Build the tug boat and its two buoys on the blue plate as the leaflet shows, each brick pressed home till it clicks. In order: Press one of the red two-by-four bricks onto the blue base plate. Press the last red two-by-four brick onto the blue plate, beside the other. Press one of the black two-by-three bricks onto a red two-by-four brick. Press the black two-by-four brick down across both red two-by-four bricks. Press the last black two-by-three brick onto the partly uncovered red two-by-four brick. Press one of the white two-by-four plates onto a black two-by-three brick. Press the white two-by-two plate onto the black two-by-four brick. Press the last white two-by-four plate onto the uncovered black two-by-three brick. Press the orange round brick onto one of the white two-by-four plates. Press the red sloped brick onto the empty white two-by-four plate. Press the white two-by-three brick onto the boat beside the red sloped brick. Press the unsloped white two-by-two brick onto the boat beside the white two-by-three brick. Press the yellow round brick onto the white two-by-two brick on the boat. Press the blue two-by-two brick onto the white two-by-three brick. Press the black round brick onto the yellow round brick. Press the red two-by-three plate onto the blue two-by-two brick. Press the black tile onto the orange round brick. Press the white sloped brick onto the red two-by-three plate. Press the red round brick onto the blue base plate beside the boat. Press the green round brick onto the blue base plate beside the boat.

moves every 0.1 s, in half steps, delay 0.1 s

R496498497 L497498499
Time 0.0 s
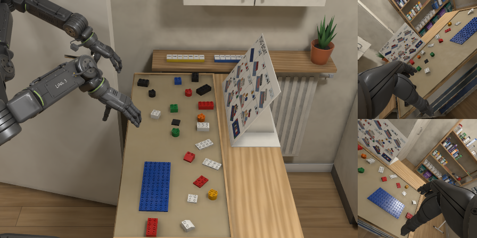C540 R461713502500600500600500494081t513490603i518589604m503590605r489590602l476588586e398665437 L433738606500600500400500506081t513510603i518411604m503410605r489410602l476412586e340677631

B504500498
B513500492
R501500497 B526500483
B538500475
B547500470
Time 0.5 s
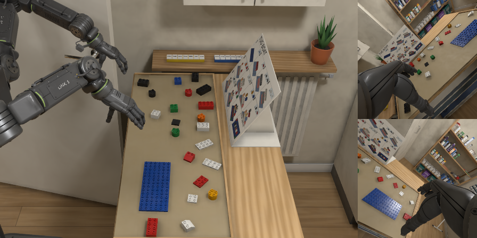C540 R465712497500600500600500491081t513490603i518589604m503590605r489590602l476588586e402665435 L441737603500600500400500509081t513510603i518411604m503410605r489410602l476412586e348677631

B552500467
B553499466
B551499467
B545499471
L492496497 B535500477
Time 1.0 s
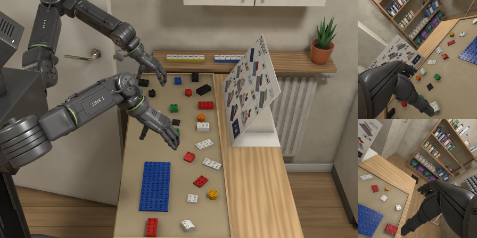C540 R491713478500600500598500479081t513490603i518589604m503590605r489590602l476588586e418665424 L479738586500600500402500521081t513510603i518411604m503410605r489410602l476412586e387677625

B523500485
hold
hold
hold
hold
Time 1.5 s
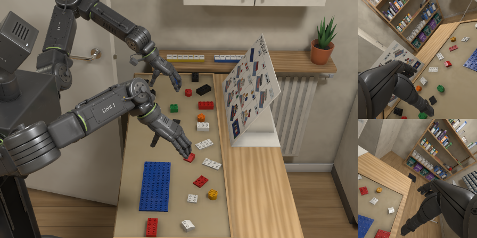C540 R497712472500600500597500476081t513490603i518589604m503590605r489590602l476588586e424665419 L489738580500600500403500524081t513510603i518411604m503410605r489410602l476412586e402676621

hold
hold
hold
hold
hold
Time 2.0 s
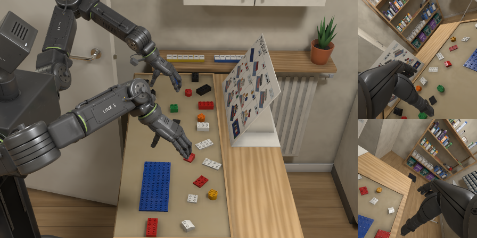C540 R497713472500600500597500476081t513490603i518589604m503590605r489590602l476588586e424665419 L489738580500600500403500524081t513510603i518411604m503410605r489410602l476412586e403677621

hold
L499506498496496502500e505512506
L500516496487492505500e507530514
R499500498 L500528491476486506500e509554522
L502540481465480511500e516578530
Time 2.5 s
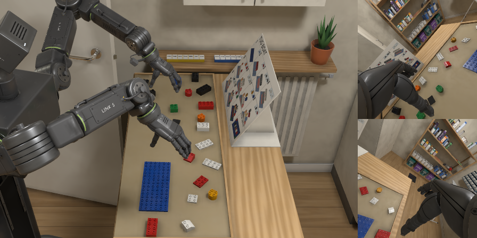C540 R497713472500600500597500476081t513490603i518589604m503590605r489590602l476588586e424665419 L489740579498600496402499522081t513510603i518411604m503410605r489410602l476412586e403678622

L503554462456476516500e528602533
L509566435450476521500e547622530
L513572403447478527500e568634519
L516572366448484534500e598632502
L516564330454492537500e624626479
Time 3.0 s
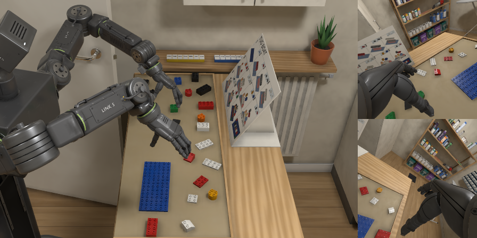C540 R497713472500600500597500476081t513490603i518589604m503590605r489590602l476588586e424665419 L491751568489592463401491507081t513510603i518411604m503410605r489410602l476412586e409698628

Re501498502 L509552300464500539500e648604451
L498538283476506537500e664574425
L486522276492510533500e674534397
L476512287510512524500e669488379
L472506310527510513500e659448359
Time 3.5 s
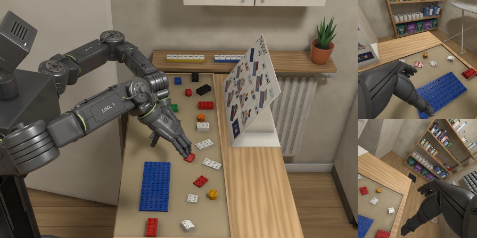C540 R497713472500600500597500476081t513490603i518589604m503590605r489590602l476588586e424665419 L491760526465577447407466513081t513510603i518411604m503410605r489410602l476412586e438718618

L474502345543506500500e634408350
L483500385552500487500e605384347
L500494426556494473500e572366351
L517486460554488465500e540360360
L533478485550484458500e515366373
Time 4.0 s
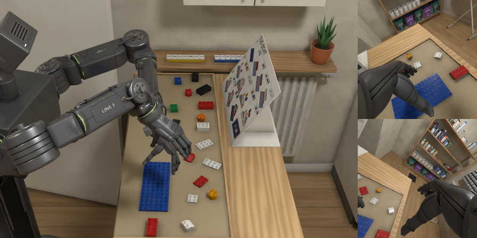C540 R497713472500600500597500476081t513490603i518589604m503590605r489590602l476588586e424665420 L488762500467590473406466504081t513510603i518411604m503410605r489410602l476412586e464702589

L542470503545482457500e497380389
L545464513537482458500e486400408
L540464516528484463500e481422429
L527472513518488473500e483448450
L515482508510494484500
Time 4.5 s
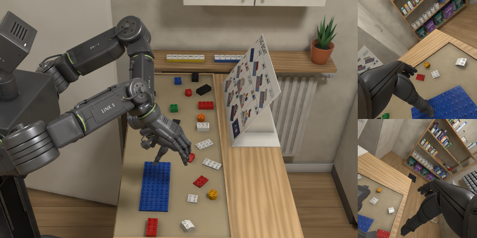C540 R497713472500600500597500476081t513490603i518589604m503590605r489590602l476588586e424665420 L498756502495600497401495486081t513510603i518411604m503410605r489410602l476412586e464678568

hold
hold
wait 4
L496498500
L494498501
hold
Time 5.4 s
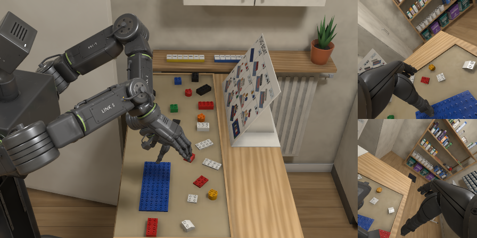C540 R497713472500600500597500476081t513490603i518589604m503590605r489590602l476588586e424665420 L499755502500600500401500484081t513510603i518411604m503410605r489410602l476412586e463674565

hold
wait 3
Li501500500r500509501l500502501
Lm501500500r500536496l502520506
Li502500500m502500500r502554473l505545497
Lr502544457l506551473
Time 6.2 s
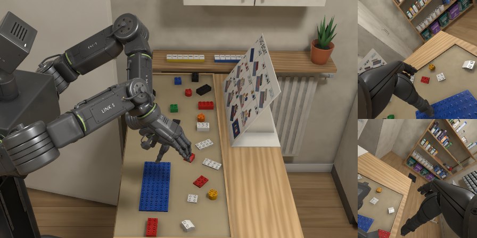C540 R497713472500600500597500476081t513490603i518589604m503590605r489590602l476588586e424665420 L499755502500600500401500484081t513510603i518411604m504410605r489424603l477418589e463674565

Lr502520462l504532460
Ll501510469
Ll500500488
Li500501500r500499496l500500496
L505496509500496500500t500494501i500509501m500506500
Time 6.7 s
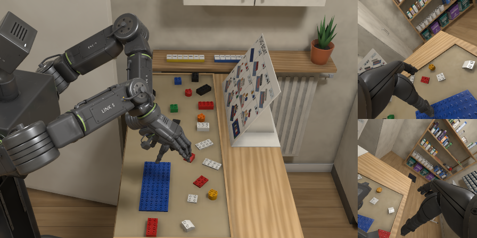C540 R497713472500600500597500476081t513490603i518589604m503590605r489590602l476588586e424665420 L499755502500600500401500484081t513511603i520411604m505410605r491467559l482468553e463674565

L513492525500490500500t500489501i500514501m500512500
L528494551500480500500t500489501i500514501m500512500
L542502577500470500500t500488500i500505500m500512500e497508538
L553512599500462500500t500495500i500504500m500505500e498514544
L560520613502458499500t500495500i500503500m500505500e499520546
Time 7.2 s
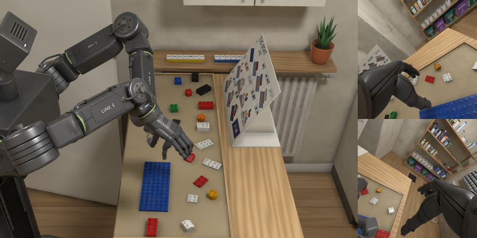C540 R497713471500600500597500476081t513490603i518589604m503590605r489590602l476588586e424665420 L502754507500600500402500478063t513500605i520426606m505422605r491466556l482468550e462675569

L561524619502456499500t500495500i500502500m500502500e498526548
L561524624502454499500t500485499i500506500m500507499r500500498l501499498e498528548
L558524625502452499500t500498500i500501500m500502500r500500499l501500500e498528544
L554524627502452499500r500500501e497528542
L550524627502454499500t500506500m500498500r500500501l500500501e497528538
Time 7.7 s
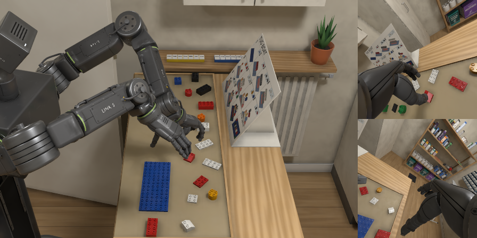C540 R497713472500600500597500476081t513490603i518589604m503590605r489590602l476588586e424665420 L515759533500600500415499447042t513486604i520431606m505431605r492466555l482467549e462679579

L548524628502454499500m500499500e498530535
L545524630502454499500e499532532
L541524632502452499500e498532530
L536526632502452499500e498544535
L533526634502454499500e498550535
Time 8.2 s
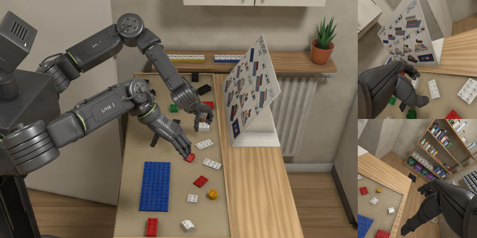C540 R497713472500600500597500476081t513490603i518589604m503590605r489590602l476588586e424665420 L525764559499600500436499423049t513492604i520430606m505430605r492466556l482467550e461685587

L527526635502454499500e499550532
L520526636502454499500e498544526
L516526636502454499500e500540518
L511526636502454499500e500548518
L505526637502454499500
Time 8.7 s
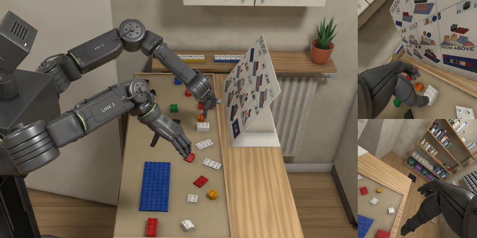C540 R497713472500600500597500476081t513490603i518589604m503590605r489590602l476588586e424665420 L531770586499600500464499407050t513492604i520430606m505430605r492466556l482467550e460694594

L499526638502452499500
L494532629502456499500
L493536614501460497500
L493542582501470497500
L494542550
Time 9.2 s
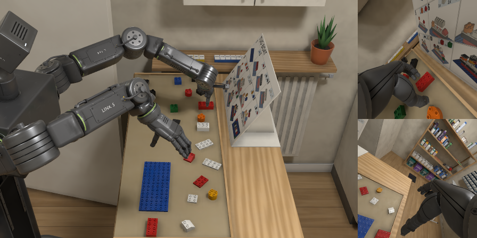C540 R497713472500600500597500476081t513490603i518589604m503590605r489590602l476588586e424665419 L532775611499600499493499400050t513492604i520430606m505430605r492466556l482467550e460704597

L496534522502490499500
hold
hold
hold
hold
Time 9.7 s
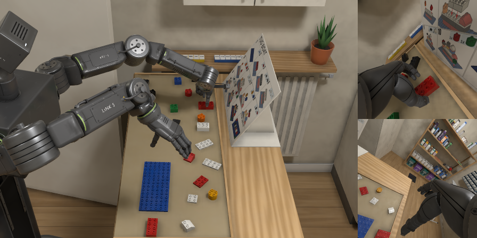C540 R497713472500600500597500476081t513490603i518589604m503590605r489590602l476588586e424665419 L532782620499600500504500400050t513492604i520430606m505430605r492466556l482467550e461710595

hold
hold
hold
L497496495
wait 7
L496516505t500494500i500504500m500505500
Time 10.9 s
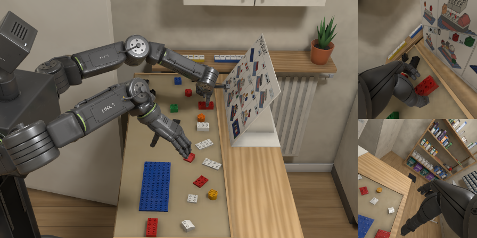C540 R497713472500600500597500476081t513490603i518589604m503590605r489590602l476588586e424665419 L532782620500600500504500400050t513492604i520430606m505430605r492466556l482467550e462709595

L495532507
L495536507i500504500m500505500
L496526505t500496500i500505500m500505500
Lt500496500i500505500m500505500
Lt500496500i500506500m500505500
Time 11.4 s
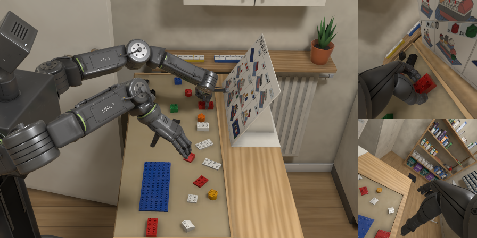C540 R497713472500600500597500476081t513490603i518589604m503590605r489590602l476588586e424665419 L532788621499600500504500400037t513485604i520436606m505437605r492466556l482467550e462713594

Lt500496500i500506500m500505500
Lt500496500i500506500m500505500
Lt500501500i500506500m500502500
L496494497t500496499i500503499m500501499
L495476496t501489498i499504498m500503498r500500498l500500498
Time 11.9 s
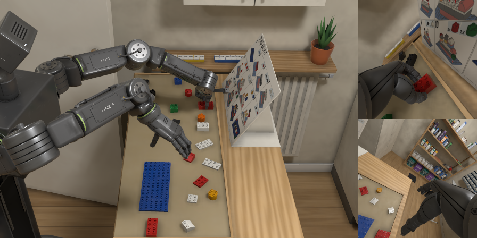C540 R497713472500600500597500476081t513490603i518589604m503590605r489590602l476588586e424665419 L532788621500600500504500400029t513484605i520443606m505442605r492466556l482467550e462713594

L495456487500504500500t501483496i499505498m500506498
L493442461500516500500i499506498r500500497l501500498
L491444430500530500500i499508498m500507498l501500498
L489456404500540500500t501486497r500500498
L489470387500546500500r500500498l500500498
